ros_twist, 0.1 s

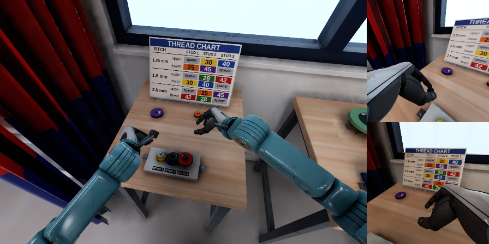R 532 -84 852, 18 62 -76, 96 -28 0, 16, tips 15 25 124, 15 68 126, 7 43 74. L 511 97 832, 42 -44 -79, -73 -69 0, 4, tips 15 -33 124, 16 -60 125, 7 -44 64. Base. Head -4 50. Camera 155 -5 1331, 64 -4 -77, -7 -100 0

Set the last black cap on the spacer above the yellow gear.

right_twist: {linear: {x: 0.000, y: 0.000, z: 0.000}, angular: {x: 0.00, y: 0.00, z: 0.00}}
right_gripper: {position: 0.016}
right_thumb: {thumb_x: 0.000, thumb_y: 0.000, thumb_z: 0.000}
right_index: {index_x: 0.000, index_y: 0.000, index_z: 0.000}
right_middle: {middle_x: 0.000, middle_y: 0.000, middle_z: 0.000}
left_twist: {linear: {x: -0.141, y: -0.121, z: 0.011}, angular: {x: 0.01, y: -0.01, z: -0.09}}
left_gripper: {position: 0.000}
left_thumb: {thumb_x: 0.000, thumb_y: 0.000, thumb_z: 0.000}
left_index: {index_x: 0.000, index_y: 0.000, index_z: 0.000}
left_middle: {middle_x: 0.000, middle_y: -0.011, middle_z: -0.004}
cmd_vel: {linear: {x: 0.000, y: 0.000}, angular: {z: 0.00}}
head: {pan: 0.00, tilt: 0.00}
